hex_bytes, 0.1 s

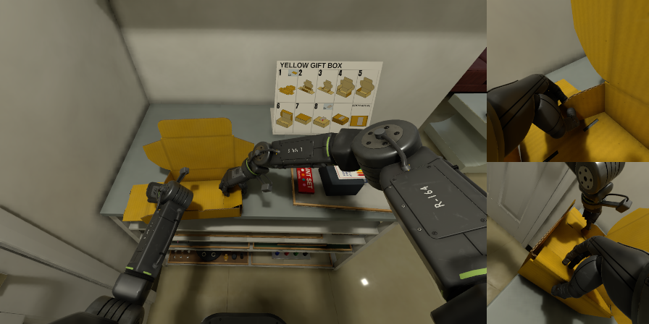R -31 633 379, -2 100 1, -100 -2 -3, 38, tips 13 10 106, 18 60 106, 3 62 106, -11 53 99, -23 65 92. L -274 659 407, -1 89 46, 98 9 -16, 0, tips 17 -31 91, 16 -42 92, 6 -38 53, -9 -36 47, -18 -35 42. Base. Camera 1454, 0 78 63, 100 0 0

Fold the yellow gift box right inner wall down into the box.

7FD8067EF8008008008608008008008008008008008008008008008008008008008027FE805800800800FEC800800800800800800800800800800800800800800800800800800
